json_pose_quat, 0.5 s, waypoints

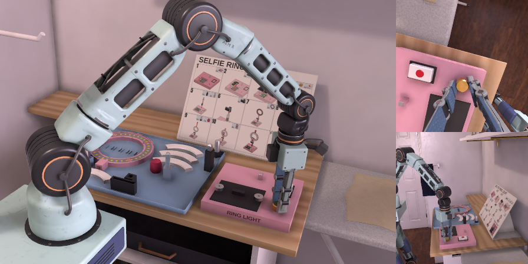R 452 -350 57, 0 0 -100, -83 -55 0, 29. Base. Camera -559 -526 754, 82 34 -45, 41 -91 5
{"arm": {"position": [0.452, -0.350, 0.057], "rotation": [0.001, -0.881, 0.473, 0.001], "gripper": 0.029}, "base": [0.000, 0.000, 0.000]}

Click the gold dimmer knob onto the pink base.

{"arm": {"position": [0.452, -0.350, 0.049], "gripper": 0.000}}
